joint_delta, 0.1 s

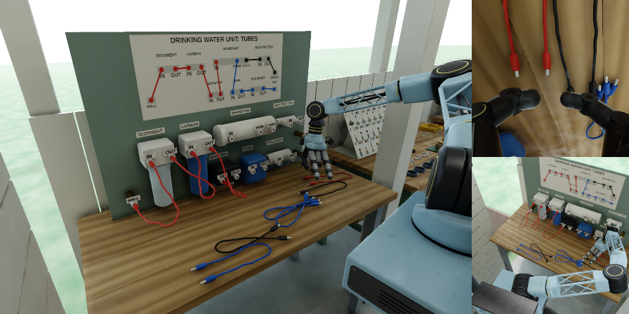R joints 75 74 71 95 -64 70 -141, 650 -340 83, -4 16 -99, -88 46 11, 26, tips 0 -26 158, 30 125 157, 0 24 160, -30 125 157. Torso joints 534. Base. Camera 8 627 636, 71 -58 -39, -64 -76 -3

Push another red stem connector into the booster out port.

R506510486500476485471499t500500500i500501499m500500500r500500500 B500500500
